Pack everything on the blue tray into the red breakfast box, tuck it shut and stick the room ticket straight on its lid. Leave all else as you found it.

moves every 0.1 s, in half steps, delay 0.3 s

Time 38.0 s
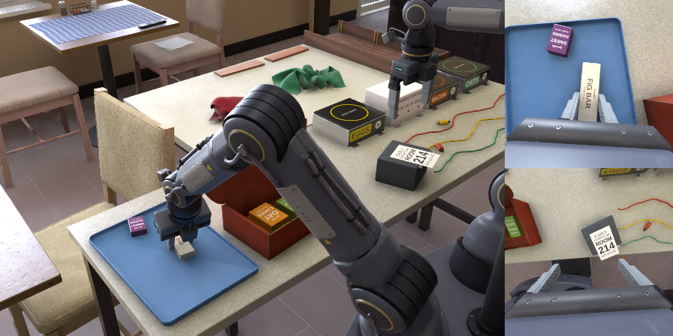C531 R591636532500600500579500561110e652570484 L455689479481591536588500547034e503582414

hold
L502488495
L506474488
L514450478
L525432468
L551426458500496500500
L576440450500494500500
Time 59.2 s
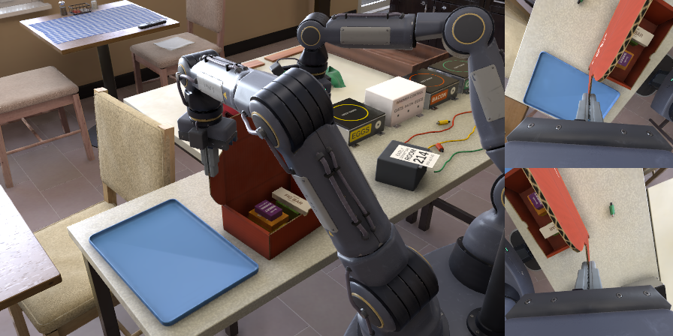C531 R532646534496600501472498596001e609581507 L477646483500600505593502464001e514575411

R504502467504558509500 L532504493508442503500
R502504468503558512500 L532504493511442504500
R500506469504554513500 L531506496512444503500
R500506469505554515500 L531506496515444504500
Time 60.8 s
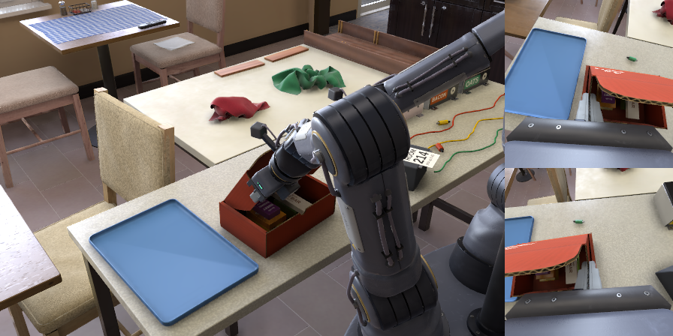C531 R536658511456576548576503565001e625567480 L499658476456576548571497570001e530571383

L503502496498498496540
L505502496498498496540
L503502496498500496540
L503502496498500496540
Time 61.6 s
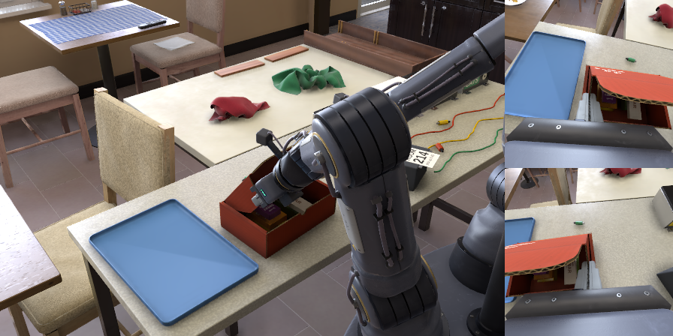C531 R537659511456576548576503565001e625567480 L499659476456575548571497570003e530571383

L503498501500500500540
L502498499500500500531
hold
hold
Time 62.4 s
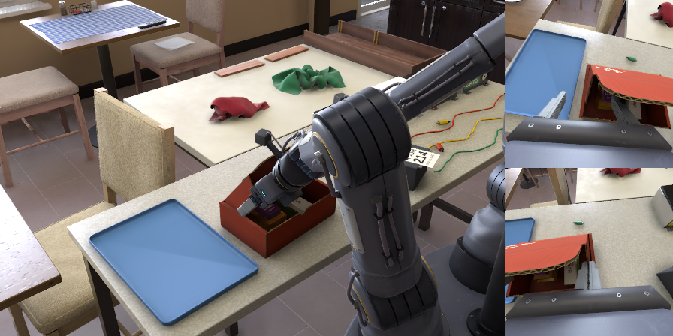C531 R537659511456576548576503565001e625567480 L499659476457576548571496571085e530571383

L472468433482514482500
L461470423478518477500
R505504497500500500500 L456472432474526473500
R507510497504500505500 L454470460471536467500
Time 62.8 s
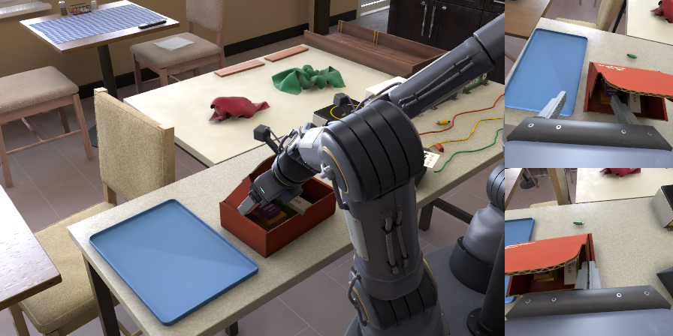C531 R537659511456576548576503565001e625567480 L497653467465583543574496567085e534573371

R509516496510500506500 L452468492471544463500
R510520497512500507500 L457472530475550461500
R509522496514500511500 L469482559480550463500
R509524496512500512500 L493502579490542469500
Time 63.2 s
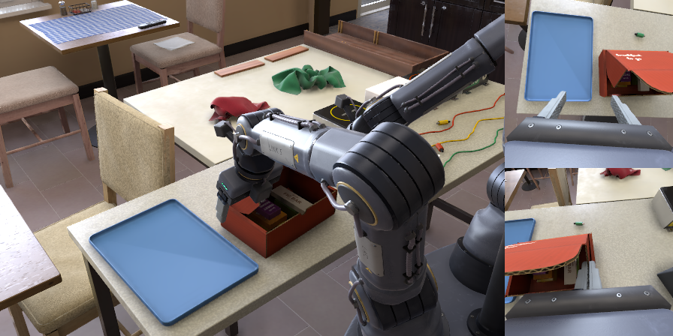C531 R537660510454573551576503565001e624567478 L488648457490594533585491552085e532572376

R509524496512500512500 L516518588496534473500
R509522496511502510500 L532528589503526479500e473518604
R507516497509502509500 L539534590507520481500
R505510497 L542534586507518483500
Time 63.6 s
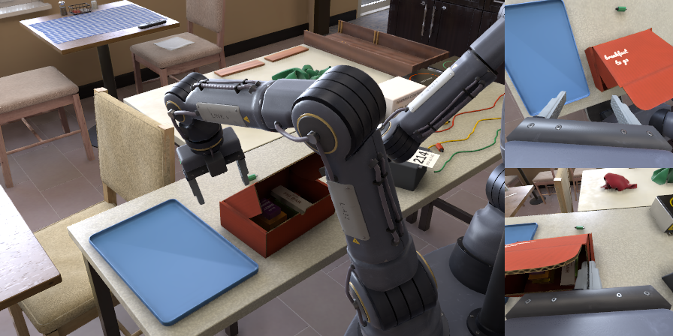C531 R538664510447562558575502566001e618567475 L483646470523595520593473525085e523571407

L542534586507518483500
L539534586507516483500
L538534584507516483500
L538532584507516483500
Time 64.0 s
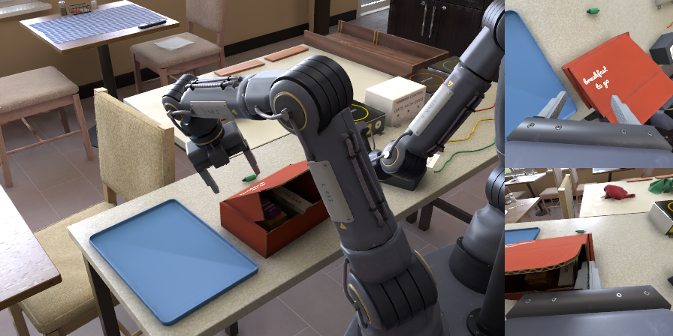C531 R539667509443555562575503566001e613568474 L491653489539590518591459510085e517576425

L538534579508516485500
L534536566507514488500
L528538544505510491500
L520536519
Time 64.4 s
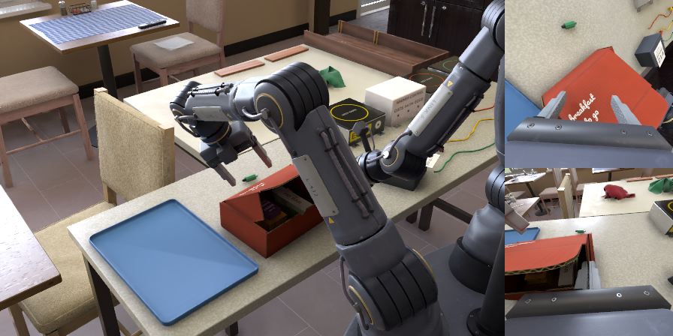C531 R539667509444555562575502566001e613568474 L498660507552584517585448496085e512585440

L514530498
L513516485
L511504486
L507498492500500500500
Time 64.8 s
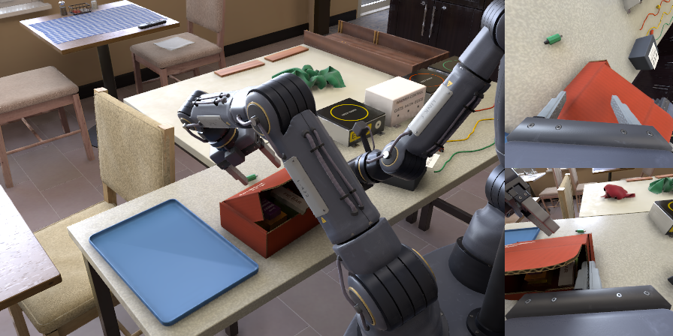C531 R539667509444555562575503566001e613568474 L503668515558580516582443490085e510590445

hold
hold
R501498502
R501498502501500502539
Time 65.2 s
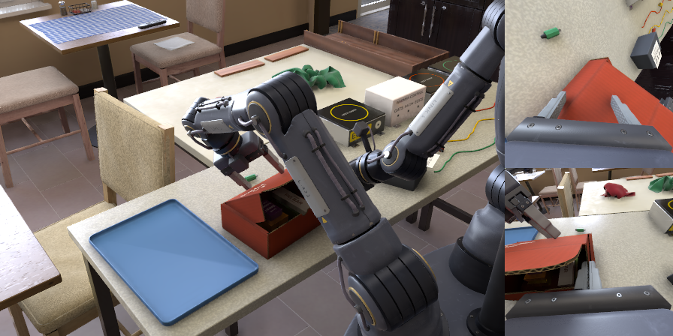C531 R539667509444556561575502566001e614568474 L505670513558580516582443490085e511589444

hold
hold
hold
hold
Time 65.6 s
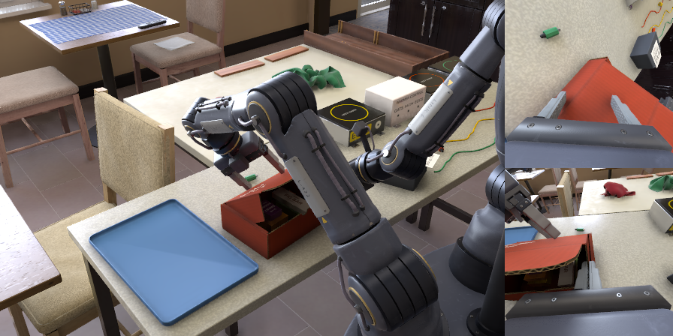C531 R539667509444556561575502566001e614568475 L505670513558580516582443490085e511589444

hold
L502500499
hold
hold
hold
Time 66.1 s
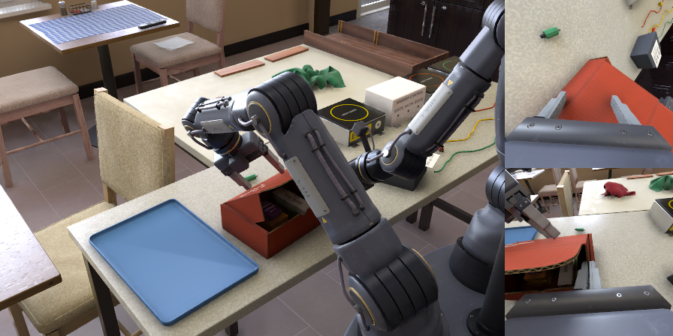C531 R539667509444556561575502566016e614568475 L505670513558580516582443490085e511589444

R505496496
R512488488
R516480477496500495500
R516472459486498485500
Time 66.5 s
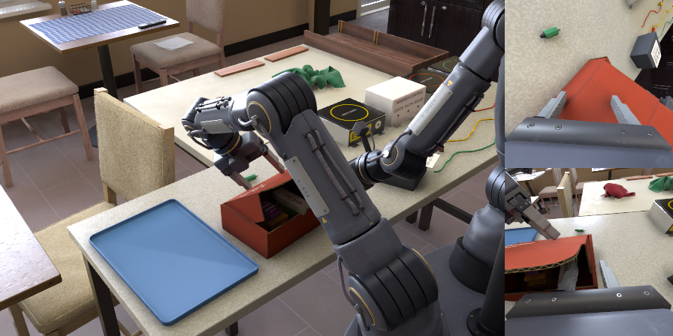C531 R539667509444556561575503566040e614568475 L505670513558580516582443490085e510589444

R511466444477498476500e572492512
R507468437471496472500e556498529
R504470438466496467500e532502534
R500468440465498464500e509504529
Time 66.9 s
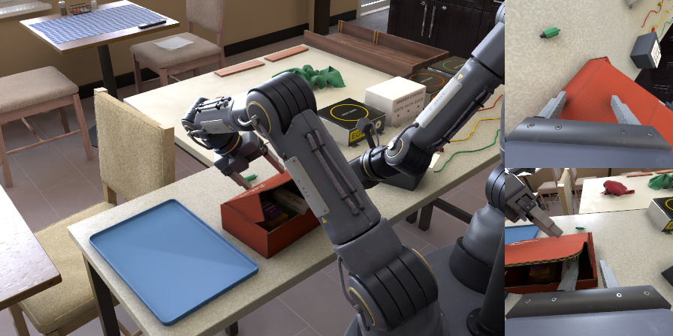C531 R542663503448563557575502567040e625566475 L505670513558580516582443490085e510589444

R494464445458498458500e483506519
R489462450451498453500
R484458457445500451500
R482456462444500449500
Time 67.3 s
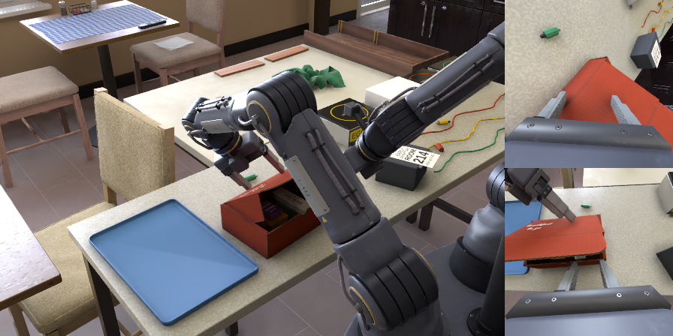C531 R542656490465585539574500568040e629567481 L505670513558580516582443490085e510589444

R476458469445500451500
R474462475447500450500
R473462480447500450500
R473470486454500455500
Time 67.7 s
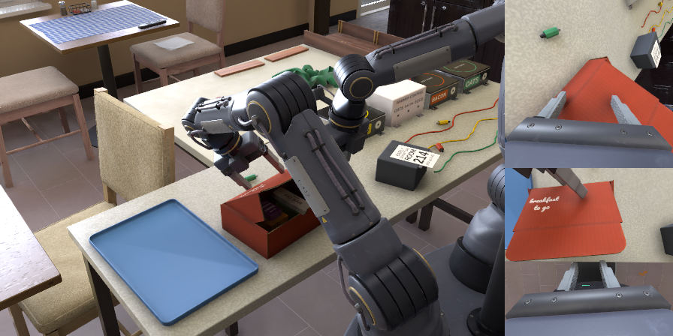C531 R538647482498600502573500568040e613570486 L505670513558580516582443490085e510589444

R478488495467500469500
R484508503482500482500
R492520506
R495524504
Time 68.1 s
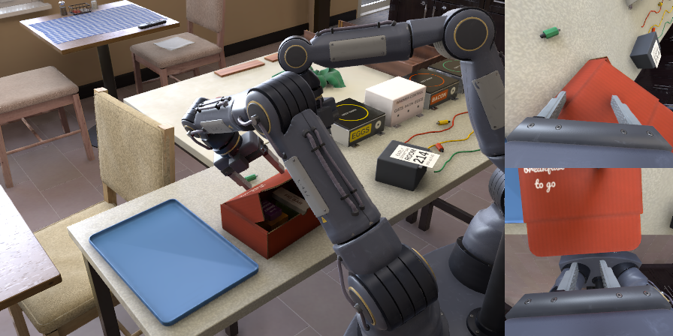C531 R532640478531589466573500569040e591581492 L505670513558580516581443490085e510589444

R501524502
R504524500
R504524500
R504526500
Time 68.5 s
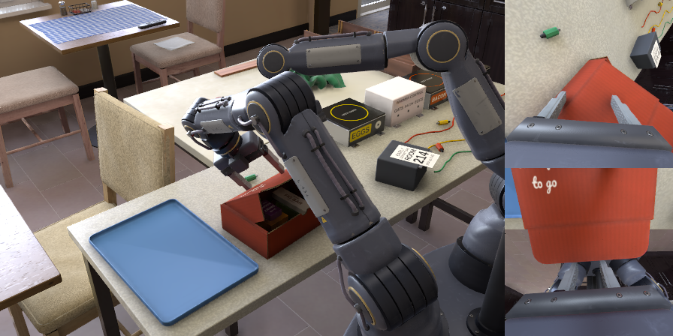C531 R530643479534587464573500569040e588584493 L505670513558580516582443490085e510589444

R504530500504500503500
R504532500504500505500
R503536501508500507500
R502540504509500509500
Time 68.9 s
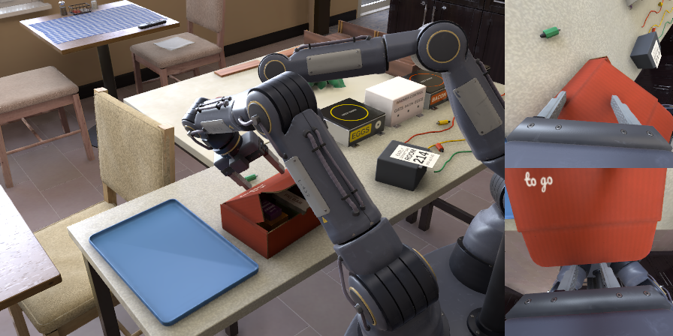C531 R531647477535586463573500568040e588583493 L505670512558580516582443490085e510589444

R498542505511500510500
R494542512513500514500
R491542513517500516500
R490540516520500519500
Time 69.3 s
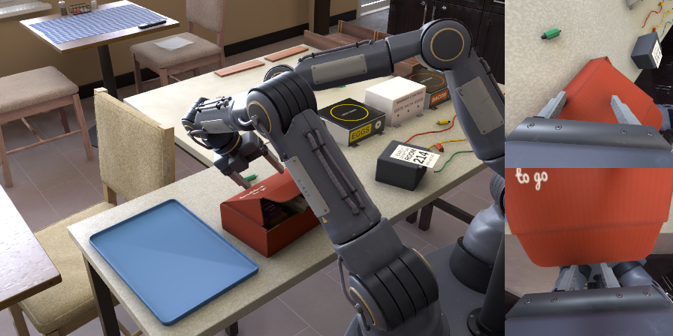C531 R533654476532589466573500568040e590582493 L505670513557580516582444490085e510589444

R485538520524500522500
R483536524525498524500
R478532528527500525500
R476528529527500525500
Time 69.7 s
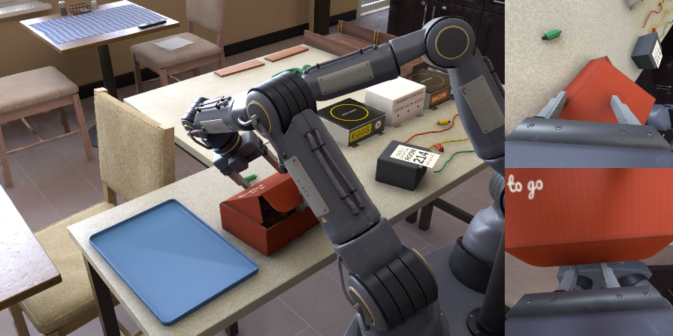C531 R531663478522595477573500568040e592580491 L505670513557580516582444490085e511589444

R478520528524500522500
R480514523519500517500
R489506514511500510500
hold
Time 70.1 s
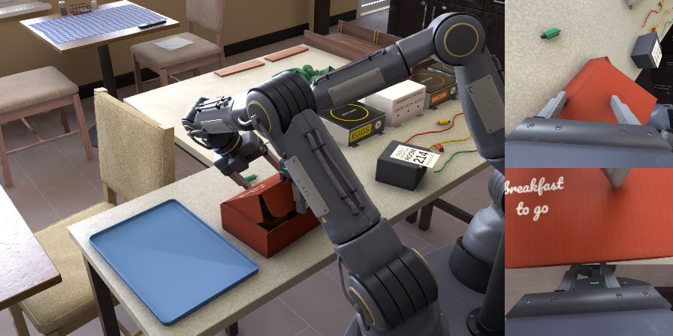C531 R526669483506600494573500568040e594578487 L505670513557580516582443490085e510589444

hold
R499500503 L502506499500500500504
R498500505 L502514499
L502520499
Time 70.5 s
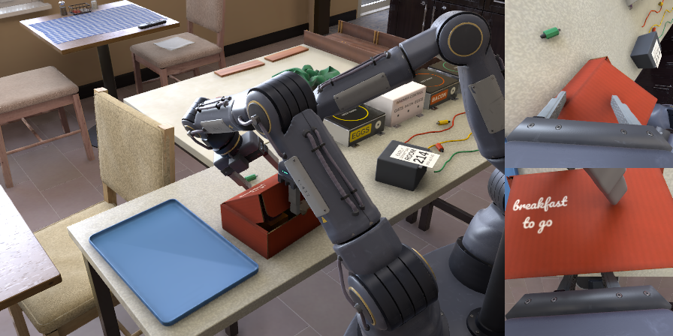C531 R524671485501600500573500568040e594577486 L505670513557580516582443490085e511589444

L502524499e502508513
L504528500
R501494502 L504528500
R505490496 L503530501
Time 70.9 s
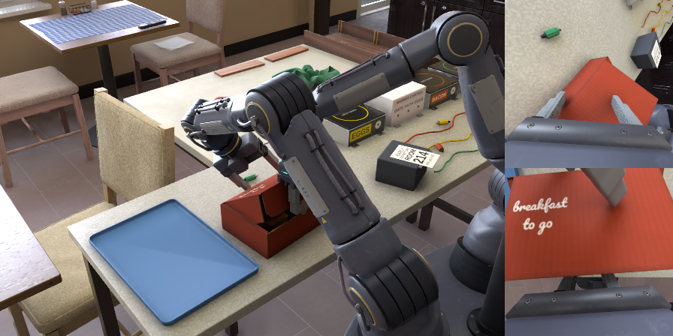C531 R524671485501600500573500568040e594577487 L505671512559579516581442490090e510590445

R514488487 L501524502
R524484482501500502500 L500522500
R534478484498500505500 L500524500
R550476507491502513500 L500530500
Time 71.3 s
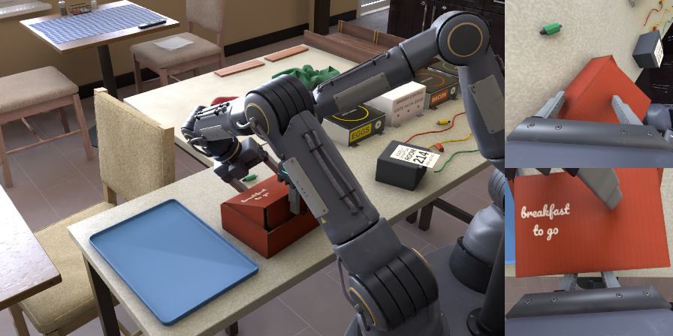C531 R525670484501600500573500568040e595577486 L505675512559579516581442490089e509591446

R565476538486506522500 L500532500
R577476558481508529500 L501530502
R583476567478508533500 L501524502
R587478569479508535500 L501518502
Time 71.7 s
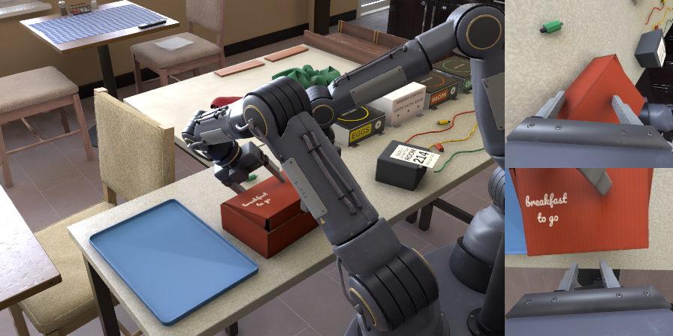C531 R533666484494600496574507567040e610572489 L505678512559579516580441489090e509593447

R589482566479508535500 L498514501
R592488562478508533500 L497504504
R596492560478508533500 L495488504
R595494554478506533500 L495462507
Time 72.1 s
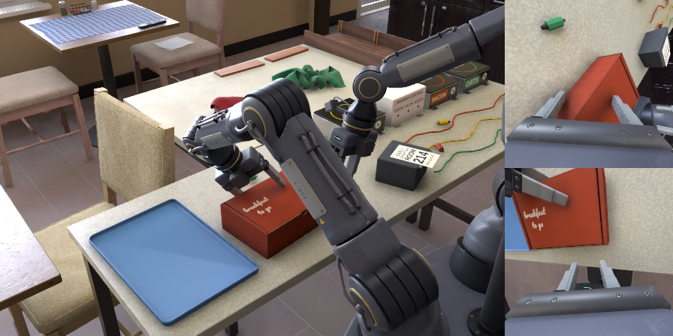C531 R550661498470594483573534560040e638570492 L505680512560579515580441489090e508593448

R600496552479506535500 L495438507500496504500
R600496552479508535500 L496432502495484504500
R601496553479508535500 L497438495491472504500
R599496552479506535500 L498450487487460504500
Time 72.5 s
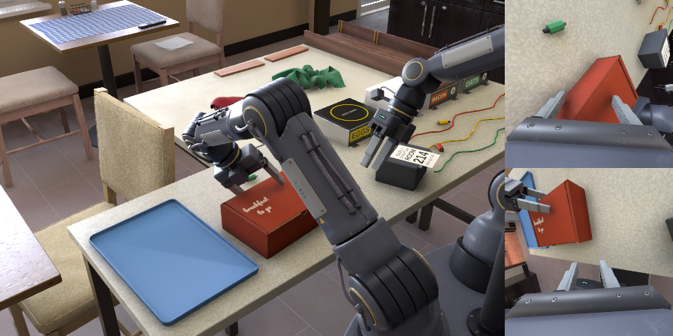C531 R570660511447580470564560547040e652570485 L504675513558580516581443490089e510591446

R599498552478506533500 L499458485487454504500
R601498553478508533500 L498464483485452505500e540462467
R601496553478508533500 L498464483485454505500
R601496553480506532500 L500466482485454505500
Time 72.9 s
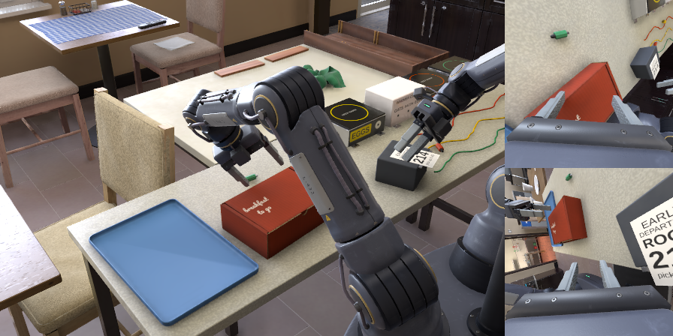C531 R590659522427558464548581533040e651572491 L504663512551583522583445513089e516583439

R601500553478506533500 L498466481486454507500
R590510548480506532500 L499472485489462505500
R573524540483506528500 L499480489492474502500
R539546521488502517500e529568564 L498490492496486500500
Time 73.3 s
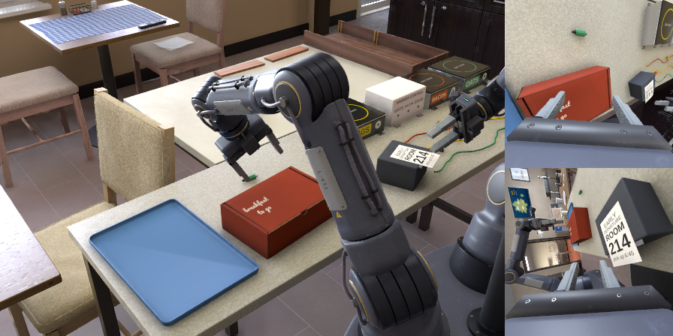C531 R612658534414533461529594517040e651581509 L503656509539588528574452546089e524576432

R506558504495500507500 L500496496498496501500
R491552495
R492536493
R495518494
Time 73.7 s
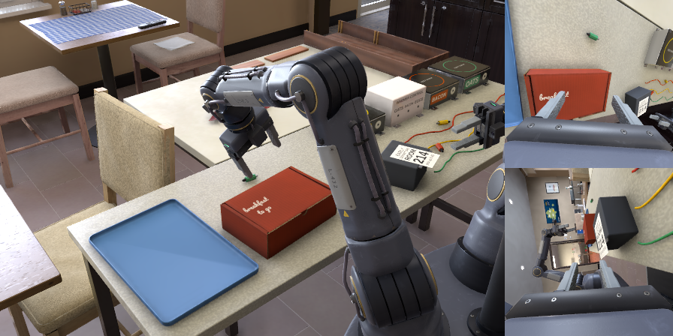C531 R625665541409514462513599506040e656595523 L503653507533590530566456560089e526574429

hold
hold
R499498498
hold
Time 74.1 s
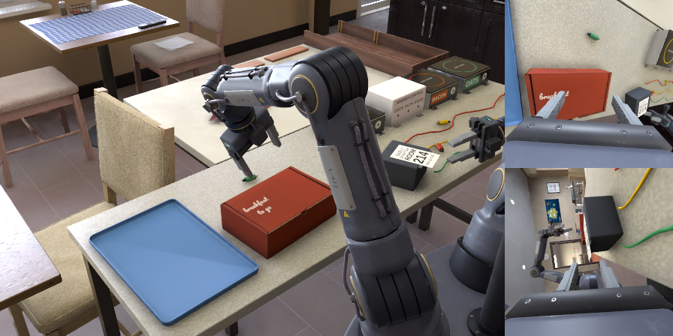C531 R623672540408514462512599505040e657597526 L503653507533590530567456560089e526574429

hold
L498500496
R496498497
L498500496
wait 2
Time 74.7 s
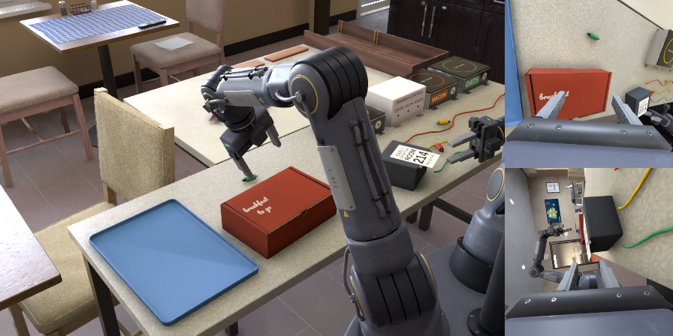C531 R623672540409514462513599505040e657597526 L503653507533590530567456560089e526574429

R490498494 L499498498500500500460
R477498489 L499498498500500500460
R462498485500498500500 L498500496500500500460
R456498483 L500500496500500500460
R460498486502498499500 L501498497500500500460
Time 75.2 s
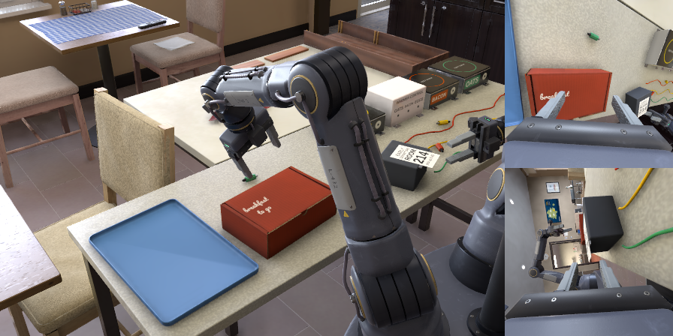C531 R622672540409514462513599505040e656597525 L503653507533590530567456560088e526574429

R470498488 L501498497500500500460
R483498493500498500500 L499498498500500500460
L499500498500500500460
L499498498500500500471
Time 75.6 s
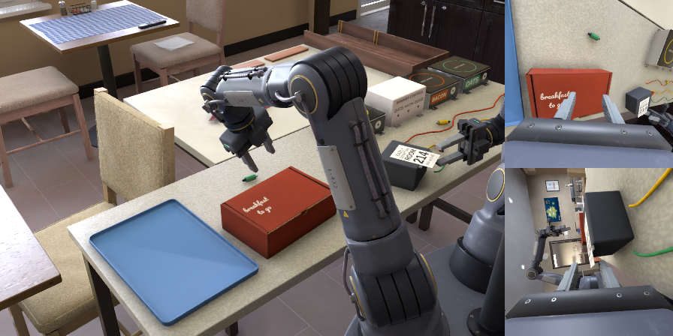C531 R613671537409514461513599506040e653594524 L503653507533590529567456560049e526574429

L501498497
hold
hold
R501498497500500500460
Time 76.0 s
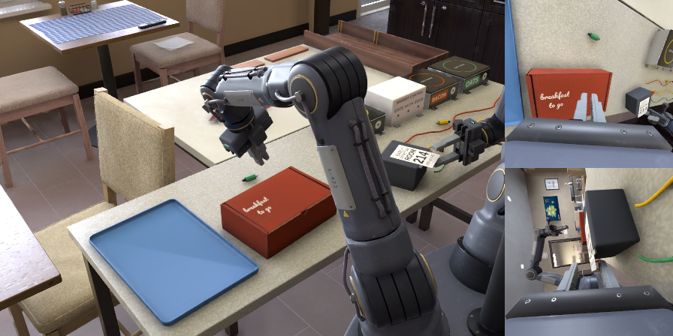C531 R612671537409514460513599506040e653595524 L503653507533590529567456560000e526574429

hold
hold
hold
hold
hold
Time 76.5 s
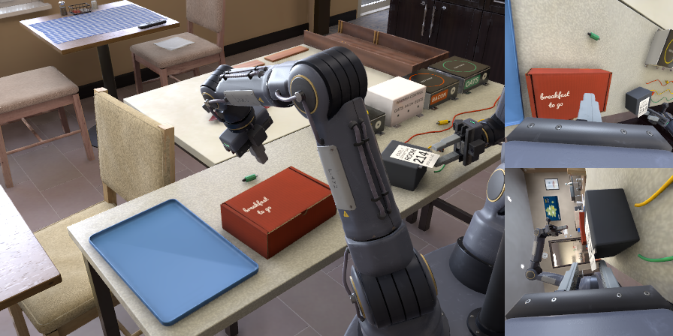C531 R612671537409514460513599506024e653595524 L503653507533590529567456560000e526574429

hold
hold
R499494498
R497484499
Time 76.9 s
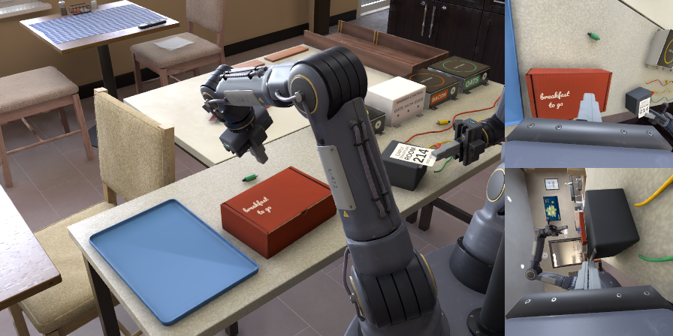C531 R612671537409514460513599506000e653594524 L503653507533590529567456560000e526574429

R497472499
R496460497
R496452497499500503500
R496444500496500506500
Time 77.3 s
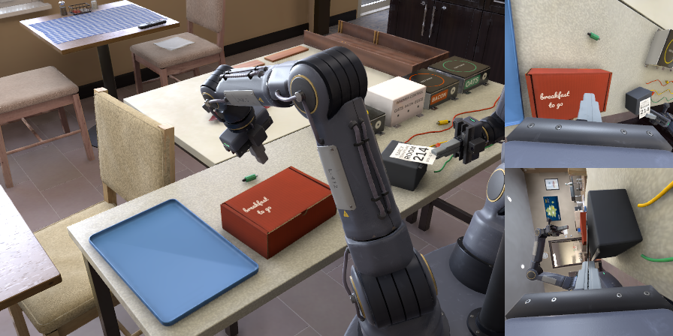C531 R612669537409514460513599506000e653593523 L503653507533590529567456560000e526574429

R488442497497502508500
R473440491498502510500
R450454480497504508500
R422474467498508505500
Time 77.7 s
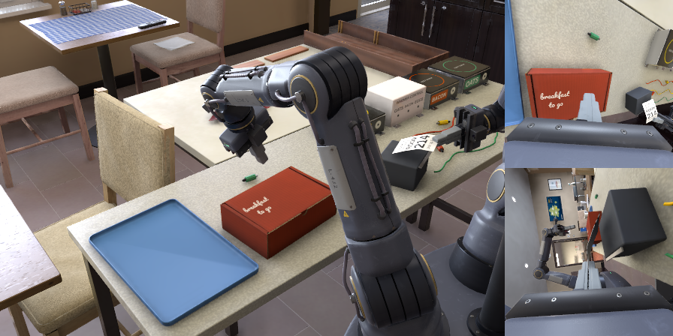C531 R610658537409510460509599504000e653587517 L503653507533590529567456560000e526574429

R404494457499510503500
R396500455499510503500
R396502455499510503500
R395502453501510502500
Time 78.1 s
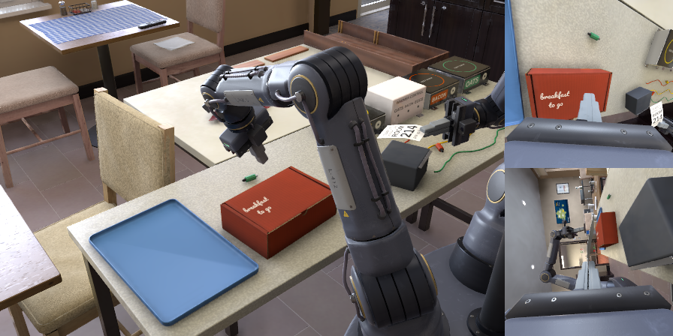C531 R595652531407506465505600502000e651582510 L503653507533590529567456560000e526574429

R395502453501510502500
R396502455501510502500
R398504454499510503500
R395504453499512503500
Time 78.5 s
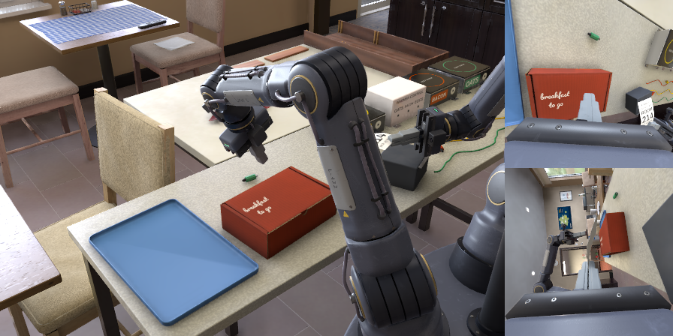C531 R573652522404504471503600502000e647580509 L503653507533590529567456560000e526574429

R397502456499512503500
R394502455501510502500e438510523
R399506456501510502500
R400508455501510502500
